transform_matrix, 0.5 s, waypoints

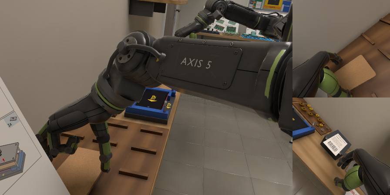R 382 -365 113, -1 0 -100, 97 25 -1, 30, tips 15 24 125, 24 69 126, 6 69 126, -10 40 66, -21 39 59. L 503 338 47, 0 1 -100, -100 1 0, 86, tips 15 4 124, 24 -97 126, 6 -97 125, -10 -40 66, -22 -39 59. Base. Camera 330 717 327, 15 -92 -35, -98 -20 10
right matrix: -0.248 0.969 -0.006 0.382 0.969 0.248 0.002 -0.365 0.003 -0.005 -1.000 0.113; gripper: 0.030; thumb: 0.015 0.024 0.125; index: 0.024 0.069 0.126; middle: 0.006 0.069 0.126; ring: -0.010 0.040 0.066; little: -0.021 0.039 0.059
left matrix: -0.009 -1.000 -0.001 0.503 -1.000 0.009 0.008 0.338 -0.008 0.001 -1.000 0.047; gripper: 0.086; thumb: 0.015 0.004 0.124; index: 0.024 -0.097 0.126; middle: 0.006 -0.097 0.125; ring: -0.010 -0.040 0.066; little: -0.022 -0.039 0.059
base: 0.000 0.000 0.000

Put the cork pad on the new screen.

right matrix: -0.248 0.969 -0.007 0.382 0.969 0.248 0.003 -0.365 0.004 -0.006 -1.000 0.112; thumb: 0.015 0.023 0.125; middle: 0.006 0.070 0.126; ring: -0.010 0.040 0.065
left matrix: -0.010 -1.000 0.000 0.503 -1.000 0.010 0.007 0.338 -0.007 0.000 -1.000 0.021; thumb: 0.015 0.003 0.124; ring: -0.010 -0.040 0.065
